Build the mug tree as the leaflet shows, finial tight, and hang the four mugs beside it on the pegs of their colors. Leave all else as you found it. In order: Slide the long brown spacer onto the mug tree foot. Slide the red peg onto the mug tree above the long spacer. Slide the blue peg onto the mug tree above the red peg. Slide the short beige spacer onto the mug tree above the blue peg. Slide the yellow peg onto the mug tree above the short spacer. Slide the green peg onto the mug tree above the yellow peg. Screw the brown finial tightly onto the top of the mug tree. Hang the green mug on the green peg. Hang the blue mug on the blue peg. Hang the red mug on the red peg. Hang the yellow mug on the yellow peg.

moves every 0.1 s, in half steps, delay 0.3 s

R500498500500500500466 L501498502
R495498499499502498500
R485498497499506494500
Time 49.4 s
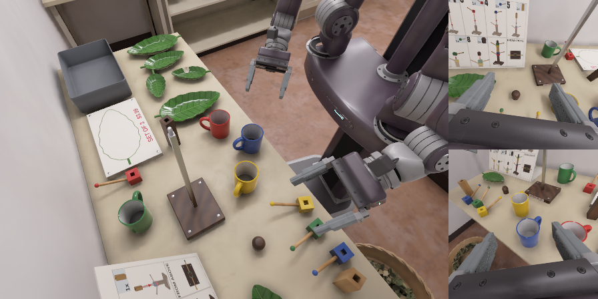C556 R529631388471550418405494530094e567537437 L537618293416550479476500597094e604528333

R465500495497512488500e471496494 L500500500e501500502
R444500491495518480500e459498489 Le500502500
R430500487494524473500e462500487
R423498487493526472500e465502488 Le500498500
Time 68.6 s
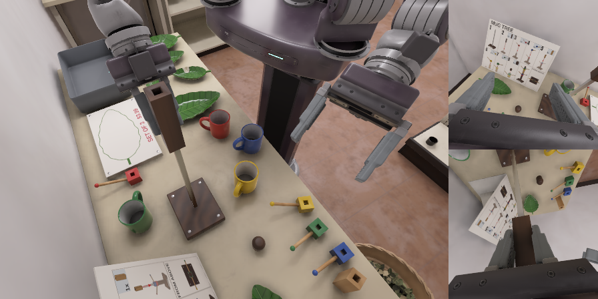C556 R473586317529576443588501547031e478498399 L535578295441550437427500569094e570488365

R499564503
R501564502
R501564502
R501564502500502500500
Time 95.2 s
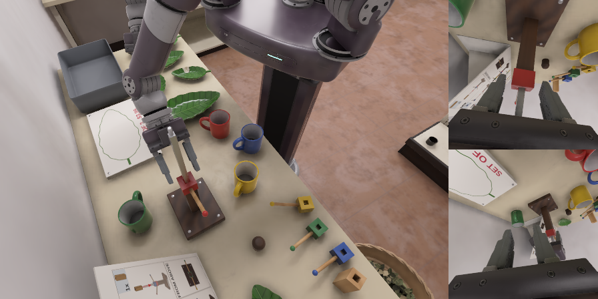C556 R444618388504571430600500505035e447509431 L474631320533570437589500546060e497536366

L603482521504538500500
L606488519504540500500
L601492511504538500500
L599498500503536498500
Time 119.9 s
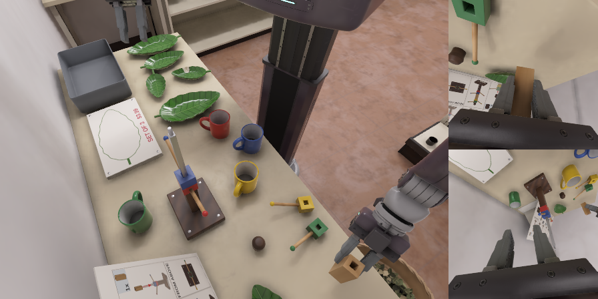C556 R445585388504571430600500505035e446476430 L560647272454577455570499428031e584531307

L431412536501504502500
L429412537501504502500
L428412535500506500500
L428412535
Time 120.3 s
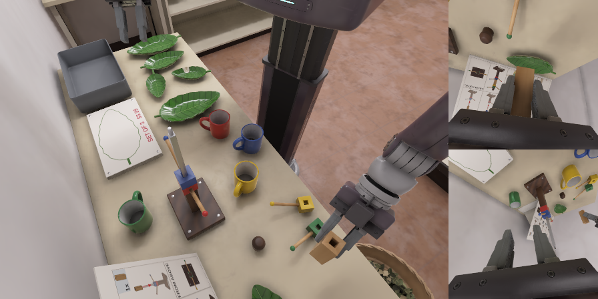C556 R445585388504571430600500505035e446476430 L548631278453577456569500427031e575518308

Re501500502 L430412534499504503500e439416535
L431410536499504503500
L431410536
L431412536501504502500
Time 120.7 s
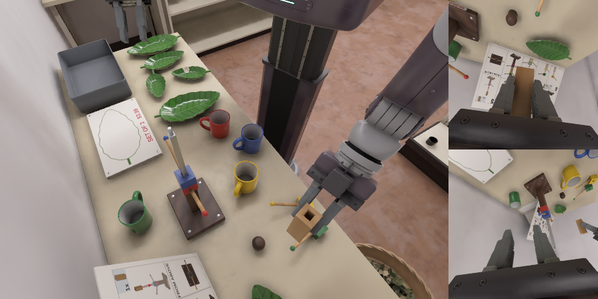C556 R445586388504571430600500505035e446476430 L533614285453577457567499426031e562500313

L429414537501506502500
L427418538501506502500
L422424541501508502500
L418434543501510502500
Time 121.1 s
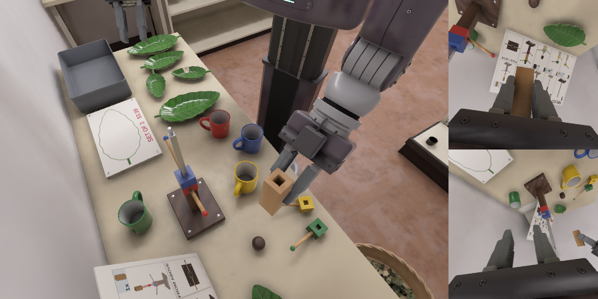C556 R445586388504571430600500505035e446476430 L519595292452577458566500424031e550482325

L414442547499514503500
L410452552501518502500
L410460552501520502500
L414468550500520500500
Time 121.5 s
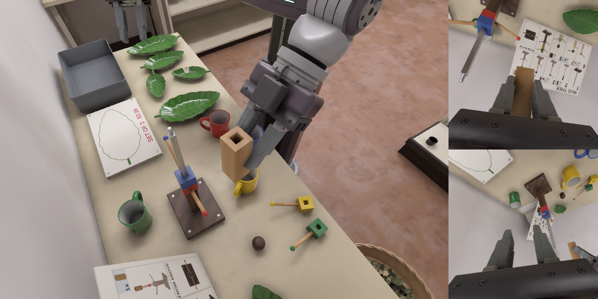C556 R444586388504571430600500505035e446476430 L503580300450577460562500421031e544469340

L433476539500514500500
L455484526501510502500
L480492514
hold
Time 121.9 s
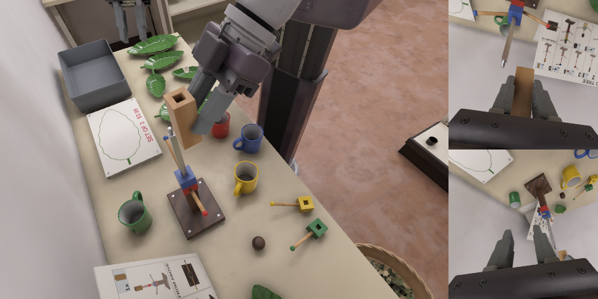C556 R444586388504571430600500505035e446476430 L485572311445577467551500414031e538464350

hold
hold
hold
hold
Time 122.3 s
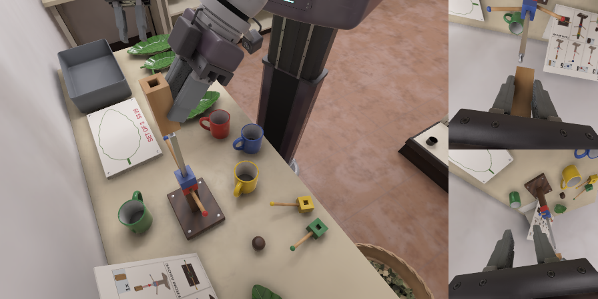C556 R444586388504571430600500505035e446476430 L479570314444577470548500412031e536464352

hold
L504498500
hold
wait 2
L500502504
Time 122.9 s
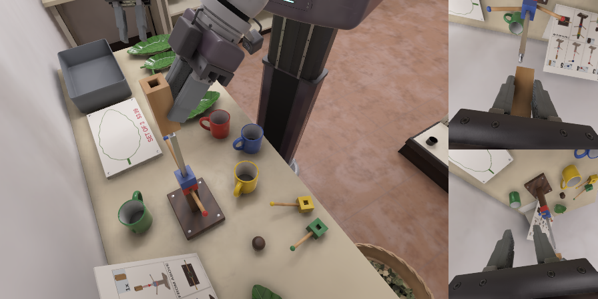C556 R444586388504571430600500505035e446476430 L479570314444577470548500412031e536464352

L500506507
L498512513
L497516515498500501500
L498518513
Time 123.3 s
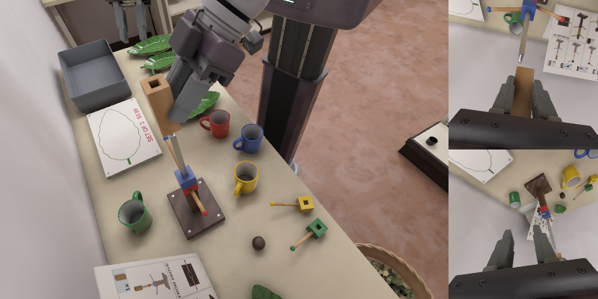C556 R444586388504571430600500505035e446476430 L479571314444577470548500412031e536464352

L501520506
L504522502
L503522501
L503520501
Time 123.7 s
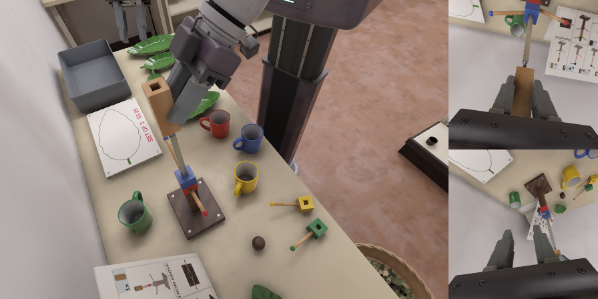C556 R444586388504571430600500505035e446476430 L478574317443576469548500412031e533466352

L503518501
L503512501
L502508499
L503502501
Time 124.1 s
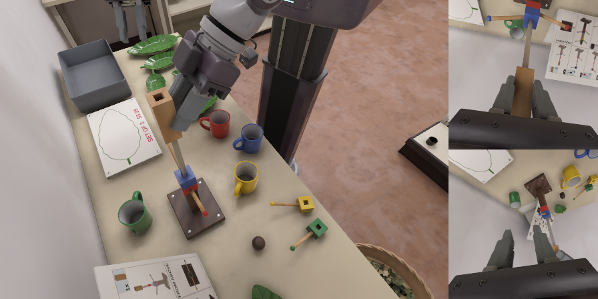C556 R444586388504571430600500505035e446476430 L478579317443576469548500412031e531470350

hold
hold
L503504501
L503512501
L503526501
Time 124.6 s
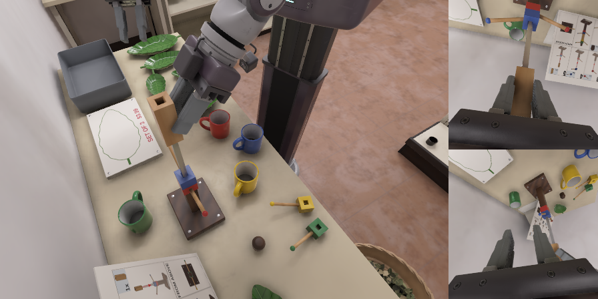C556 R444586388504571430600500505035e446476430 L478581317443576469548500412031e530471349

L503534501
L503542501
L503544501
L503548501
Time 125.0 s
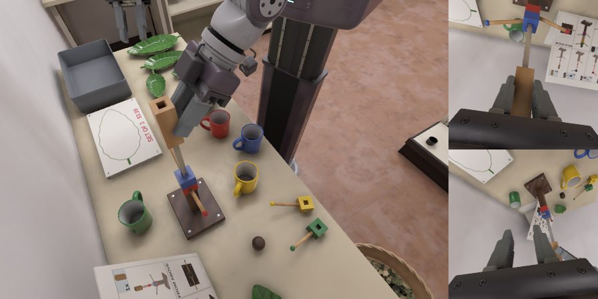C556 R444586388504571430600500505035e446476430 L478585317443577469548500412031e527475347

L502546499
L502546499
L502546499
L502548499
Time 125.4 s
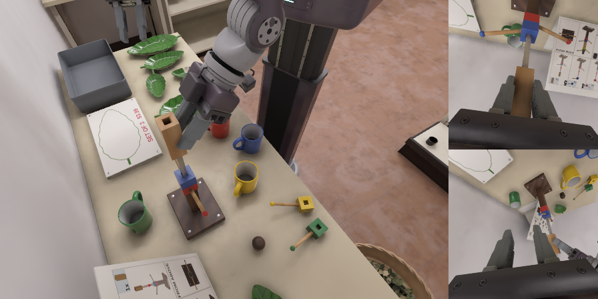C556 R444585388504571430600500505035e446476430 L478594317443576469548500412031e523482344

L502548499
L502544499
L502542499
L503536501
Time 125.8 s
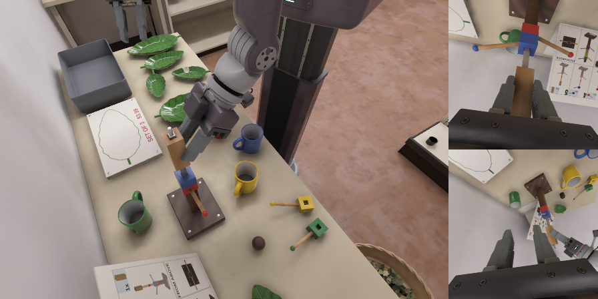C556 R444585388504571430600500505035e446476430 L478605317443576469548500412031e518494340

L503528501
L502518499
L502510499
hold
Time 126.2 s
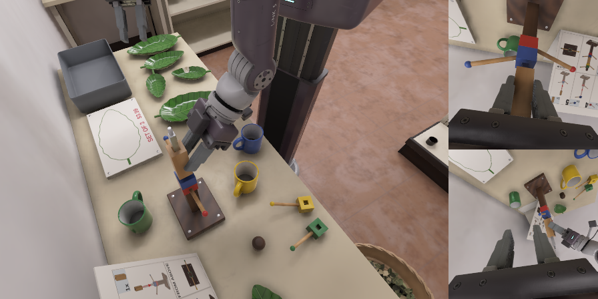C556 R444585388504571430600500505035e446476430 L478613317443576469548500412031e516500338

hold
hold
L502500499500500500521
hold
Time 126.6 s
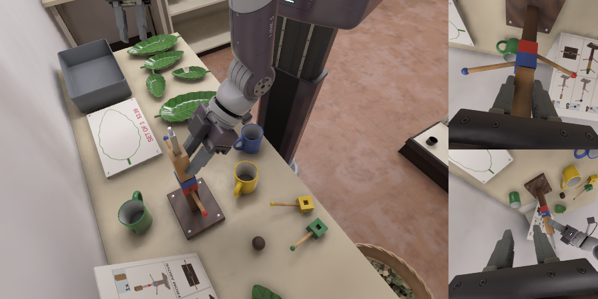C556 R444585388504571430600500505035e446476430 L478616317443576469548500412031e516503338

hold
hold
hold
L502498503
hold
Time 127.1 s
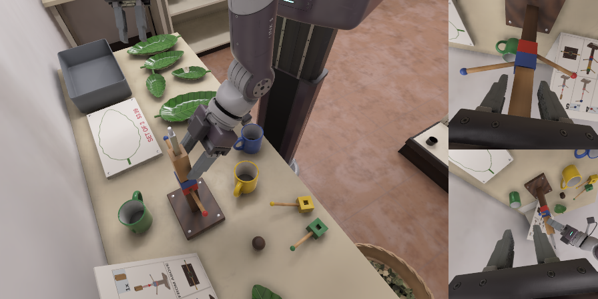C556 R444586388504571430600500505035e446476430 L478616316443576469548500412052e516503338

hold
hold
L509492504
L519484510
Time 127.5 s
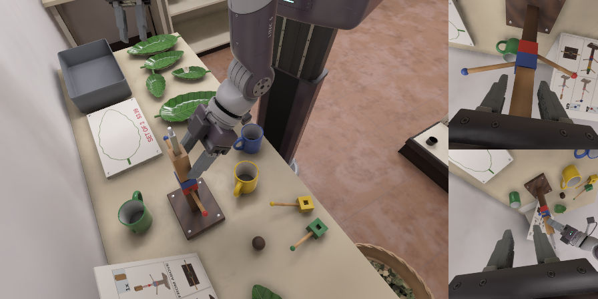C556 R444585388504571430600500505035e446476430 L478616317443576469548500412052e515503338

L535476517
L548472519500502500505
Re500500500 L563484517500504500500e524486477
L575508510500508500500
L588534500500510500500
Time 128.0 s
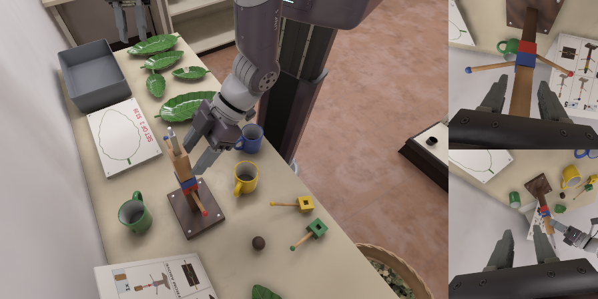C556 R444586388504571430600500505035e446476430 L481613318443576469548500412052e517500338

L596552495500512500500
L601558495500514500500
L601558495500514500500
L601556495500514500500
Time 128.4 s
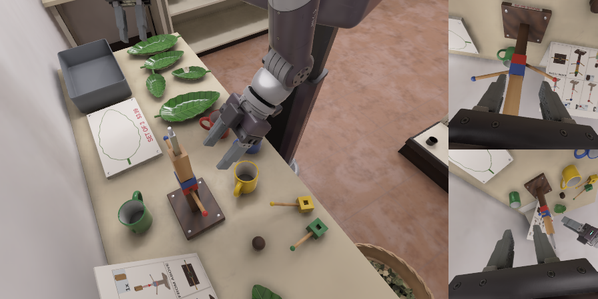C556 R444586388504571430600500505035e446476430 L496614321442576472543500410057e525501330

L601558495500514500500
L601558495500514500500
L601558495500512500500
L600556493499512498500
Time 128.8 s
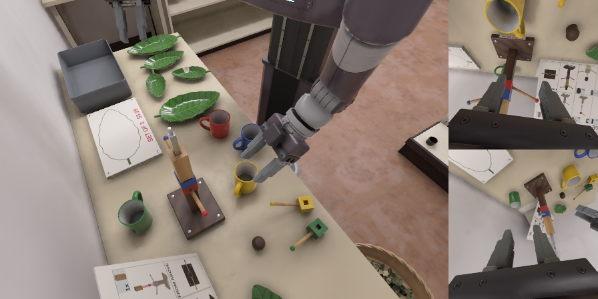C556 R444585388504571430600500505035e446476430 L516626319439576478533500406057e547516315

L598556494499514498500
L599556496499514498500
L599558496499512498500
L596556495502512499500
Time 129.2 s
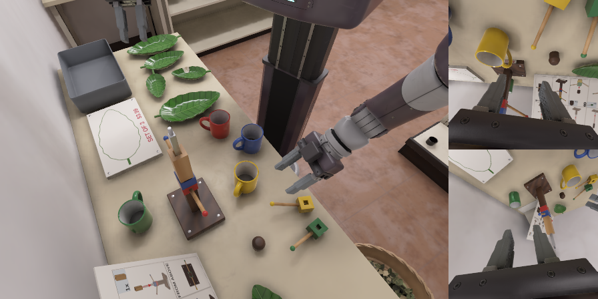C556 R445585388504571430600500505035e446476430 L537639318436575485524500403057e576528309

L588550495502512499500
L565536497501508497500
L542524496499506498500
L520510498
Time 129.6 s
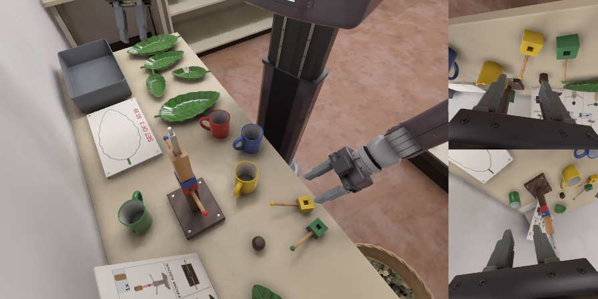C556 R445585388504571430600500505035e446476430 L557651316434575491514500401057e600539314

hold
hold
hold
hold
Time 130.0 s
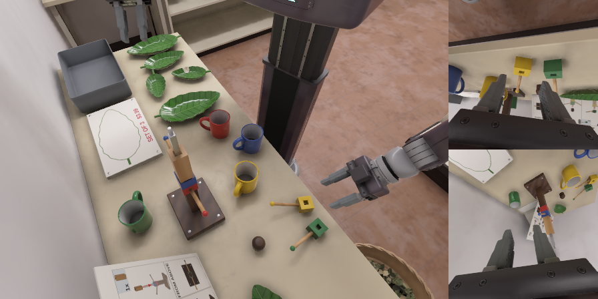C556 R445585388504571430600500505035e446476430 L567657316434575494509499400057e608545317

hold
L498498501
hold
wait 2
L483514503502500499500
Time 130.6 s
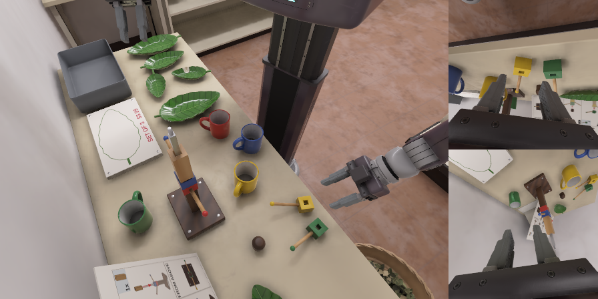C556 R445585388504571430600500505035e446476430 L567657315434575494509500400057e607544317

L468530505
L457542502
L453548499
L461542500
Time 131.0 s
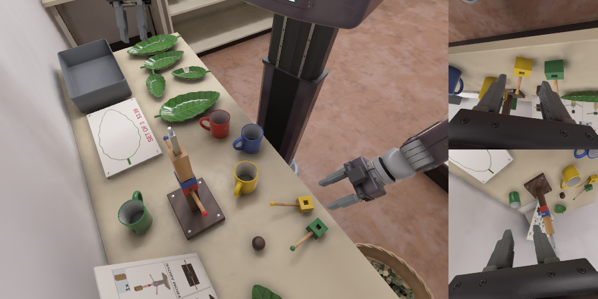C556 R445585388504571430600500505035e446476430 L565659316434575495509500400057e606545316

L472532500499498498500
L484520500
L489512502
L496504500
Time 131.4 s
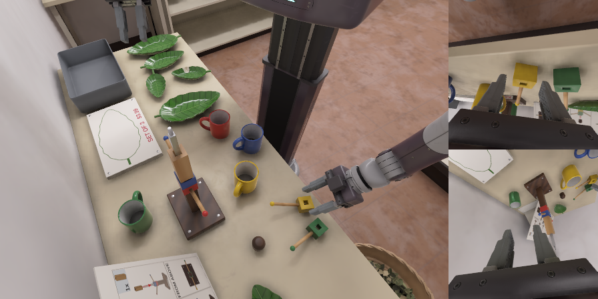C556 R445585388504571430600500505035e446476430 L556668315434575495509501400057e597555316

hold
hold
L501498502500500500460
L499498503500500500460
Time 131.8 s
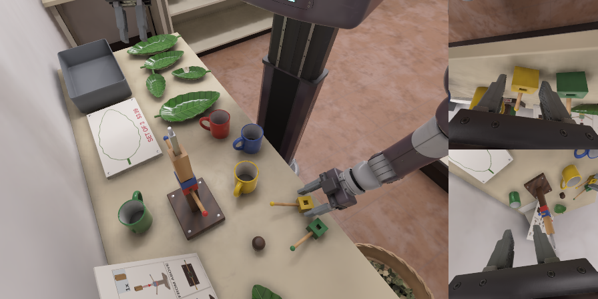C556 R445585388504571430600500505035e446476430 L554671315435576494509500400057e594558316

L499498503500500500461
hold
hold
hold
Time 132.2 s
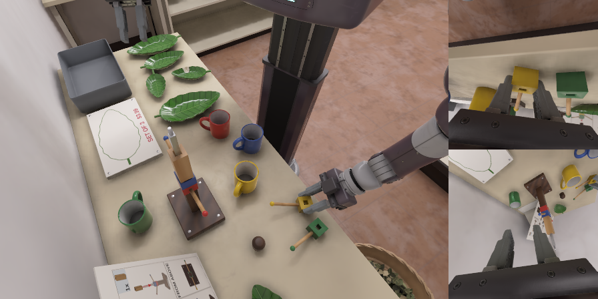C556 R445585388504571430600500505035e446476430 L554671315435576494509500400037e594558316

L501484502
L499468503
L490448503500492500500
L477430504498484501500
L462420506499474503500
L448416507499466503500
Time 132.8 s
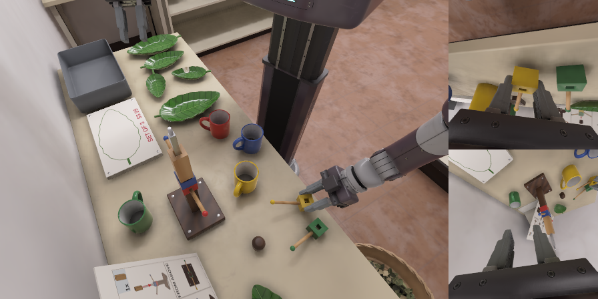C556 R445585388504571430600500505035e446476430 L554666315435576494510500401037e594555315

L444414507499462503500
L445414509498462501500
L445414509499460503500
L446416511499460503500
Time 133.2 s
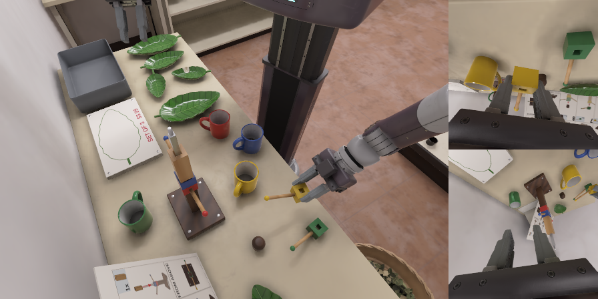C556 R445585388504571430600500505035e446476430 L546650316438576480530500405037e588541312

L448416510499460503500
L448414510498462501500
L446414511498462501500
L446414511498460501500
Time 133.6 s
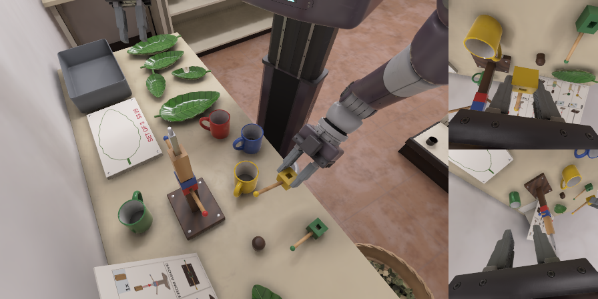C556 R445586388504571430600500505035e446476430 L535633318446576464556500417037e567527312

L446414511498460501500
L446412511498460501500
L448414510499460503500
L450416510499460503500
